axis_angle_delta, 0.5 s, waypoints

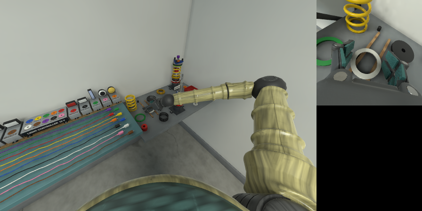R 772 -60 755, 55 54 -64, 70 -71 1, 84. Base. Camera 132 -16 1342, 73 -14 -67, -19 -98 0

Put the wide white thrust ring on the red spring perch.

position: 0.0 -0.3 2.9; gripper: 7.3
base: 0.0 0.0 0.0
